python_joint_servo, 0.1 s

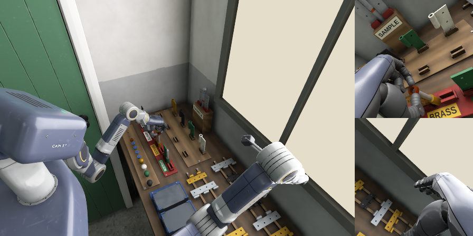R joints -10 68 15 87 -15 -115 -11, 582 -199 1170, 0 0 -100, 100 0 0, 96, tips 15 -12 123, 21 106 124, 4 106 125, -13 107 122, -28 104 102. L joints 64 29 -40 106 32 -87 -11, 480 365 963, 5 0 -100, -100 1 -5, 6, tips 18 -31 106, 18 -61 108, 6 -44 68, -10 -41 60, -22 -40 54. Torso joints 620. Base. Camera 134 -327 1749, 42 63 -66, 83 -55 0
right.servo_j([-0.174, 1.182, 0.254, 1.512, -0.258, -2.005, -0.195])
right.gripper.move(0.096)
right.move_thumb(0.015, -0.012, 0.123)
right.move_index(0.021, 0.106, 0.124)
right.move_middle(0.004, 0.106, 0.125)
right.move_ring(-0.013, 0.107, 0.122)
right.move_little(-0.028, 0.104, 0.102)
left.servo_j([1.116, 0.515, -0.702, 1.845, 0.560, -1.526, -0.191])
left.gripper.move(0.006)
left.move_thumb(0.018, -0.031, 0.106)
left.move_index(0.018, -0.061, 0.108)
left.move_middle(0.006, -0.044, 0.068)
left.move_ring(-0.010, -0.041, 0.060)
left.move_little(-0.022, -0.040, 0.054)
torso.move(0.620)
base.move(0.000, 0.000, 0.000)

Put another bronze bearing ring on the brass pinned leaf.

right.servo_j([-0.174, 1.181, 0.254, 1.512, -0.258, -2.004, -0.195])
left.servo_j([1.124, 0.484, -0.709, 1.833, 0.546, -1.496, -0.215])
left.gripper.move(0.003)
left.move_thumb(0.018, -0.033, 0.105)
left.move_index(0.019, -0.057, 0.106)
left.move_middle(0.006, -0.044, 0.067)
left.move_ring(-0.010, -0.042, 0.059)
